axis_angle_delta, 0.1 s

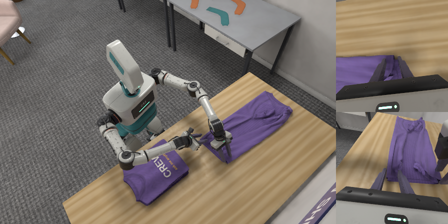R 535 105 826, 19 73 -66, 97 -25 0, 42. L 726 77 825, 44 -12 -89, -25 -97 0, 43. Base. Camera 851 -499 2097, -41 41 -82, 78 61 -8

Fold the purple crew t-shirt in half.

right position: 0.1 0.2 -1.7; rotation: 0.10 -0.09 0.99 0.5
left position: -0.2 0.1 -1.8; gripper: 4.5
base: 0.0 0.0 0.0
